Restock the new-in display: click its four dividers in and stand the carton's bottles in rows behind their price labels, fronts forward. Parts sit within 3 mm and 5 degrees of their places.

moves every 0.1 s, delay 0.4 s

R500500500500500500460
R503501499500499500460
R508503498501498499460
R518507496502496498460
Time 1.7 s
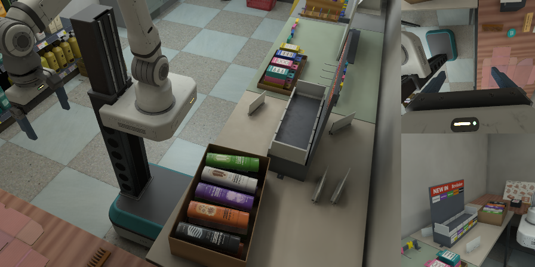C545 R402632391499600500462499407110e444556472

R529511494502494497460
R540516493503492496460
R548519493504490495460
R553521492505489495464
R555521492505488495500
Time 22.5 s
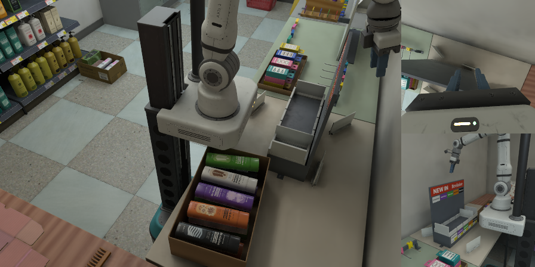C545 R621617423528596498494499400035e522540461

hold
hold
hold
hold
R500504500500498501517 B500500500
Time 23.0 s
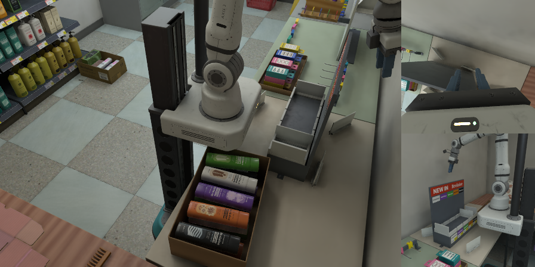C545 R623617422528596498494499400035e523540460

R500510500500496502500
R501519499501494503500
R500527499501491504500
R500538499501487506500
R500545499501484507500
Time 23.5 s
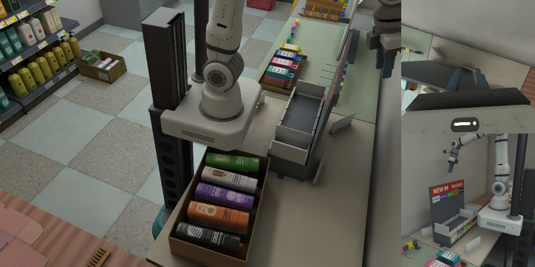C545 R623618422527596498497499400042e525540460

R499549499501483508500
R498550499502483508500
R497551499502482507500
R497552499502482507500
R496551500502483507500
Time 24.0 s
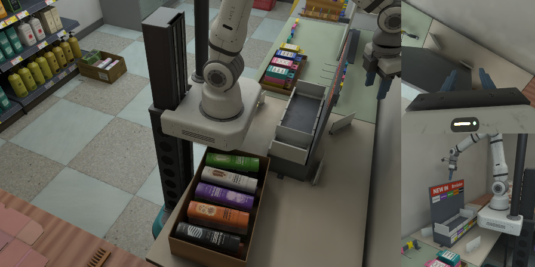C545 R623638422516599505520502402052e537542454

R495551500502483507500
R493550500502482506500
R492550500502482506500
R492550501503482505500
R492549502503482505500
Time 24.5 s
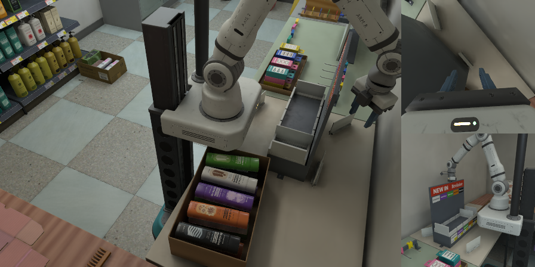C545 R621665421500599511549510413052e555548445

R491549502502482505500
R490548502502482505500
R490544502502484504500
R490539502502486504500
R492530502502490503500
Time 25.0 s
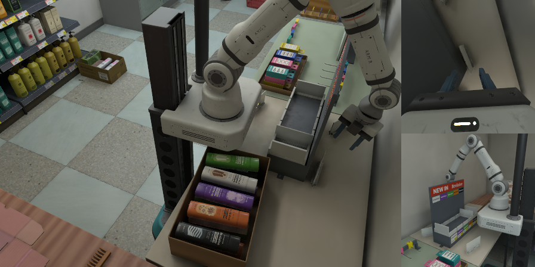C545 R617691422486598514572520434052e573560438

R494522502501493501500
R497511501
R498504501500498500500
hold
hold
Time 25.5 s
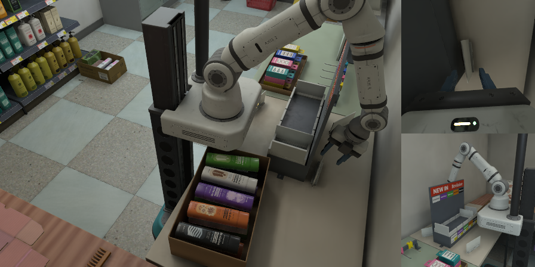C545 R613709423477596513584527452052e585571434

hold
R500502501
R500506502
R499512503
R499517503
R499522503
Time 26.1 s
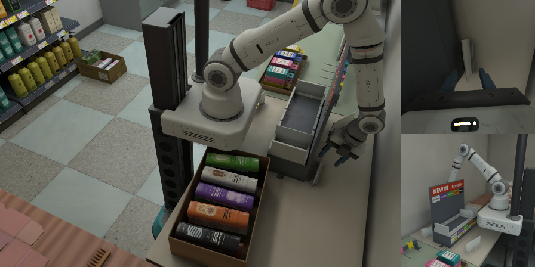C545 R612710423477596513585527454052e586572434

R499524503
R498521502
R498517501
R499511500
R500506500
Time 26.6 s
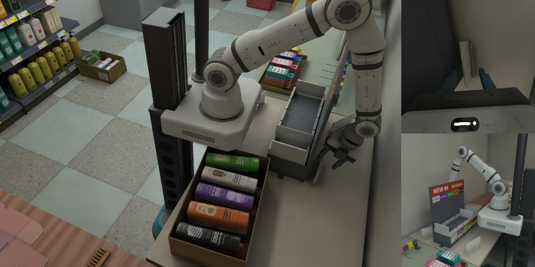C545 R612718424476596513584527454052e591578432

hold
hold
R500500500499500500460
R500500500499500500460
R500500500500500500460
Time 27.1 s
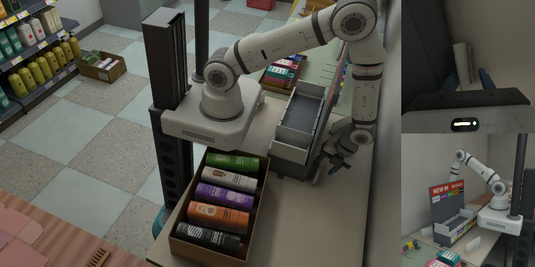C545 R612725425476596513584527454052e594582431

R500500500500500500460
R500500500500500500460
hold
hold
hold
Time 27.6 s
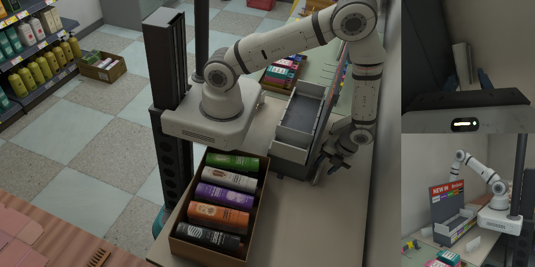C545 R612725425477596512584526453037e594582431

hold
hold
hold
hold
R500496500
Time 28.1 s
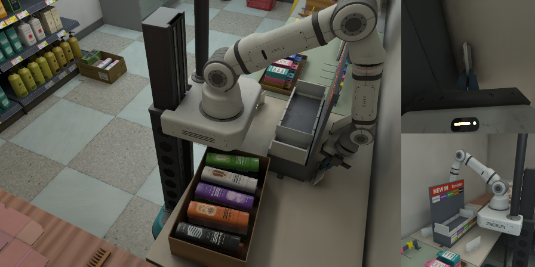C545 R612725425477596512584526453003e594582431

R500492499500501500500
R499484494500503500500
R498478488499506500500
R496472479499510500500
R493469473498513500500
R487469468498516500500
R481470467497518500500
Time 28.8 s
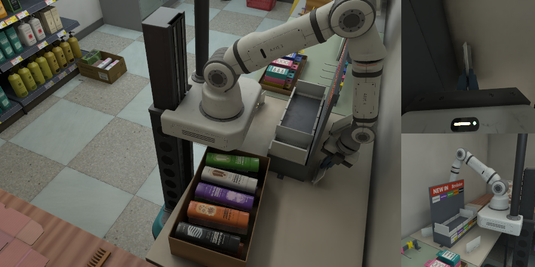C545 R612720422477597513582526450003e591578431

R475470468496519500500
R471468471496519500500
R468468475496519499500
R467467478496519499500
R465468483496518499500
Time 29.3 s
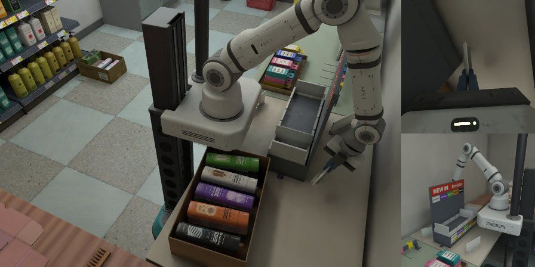C545 R604704407482597514565523427003e576567425

R464470490496517500500
R463474501496515500500
R464476512497514501500
R468478526498513503500
R474480537499512505500
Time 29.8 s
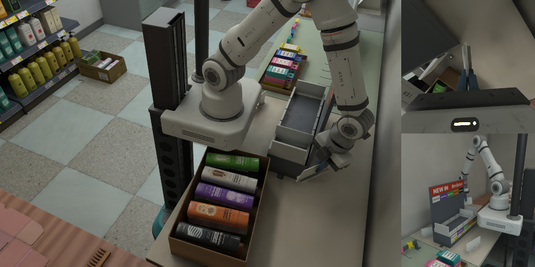C545 R586688397489599512538516409003e555554427

R483483547499512506500
R490485551498513506500
R499489553498513506500
R506493554497512506500
R514497553496511505500
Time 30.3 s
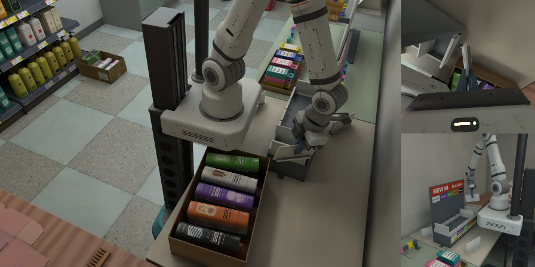C545 R572677411486598511514513402003e540544442

R519500552495511503500
R523504551495511501500
R525508550495510499500
R528511549495510498500
R530513549495510496500
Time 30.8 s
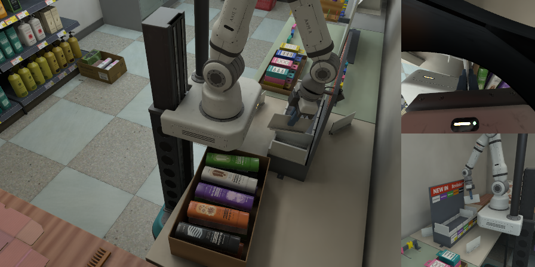C545 R575674438480598507492505400003e537541455

R531515548496511494500
R531518547496511492500
R530522543498511491500
R527525538499510491500
R522525529500508492500
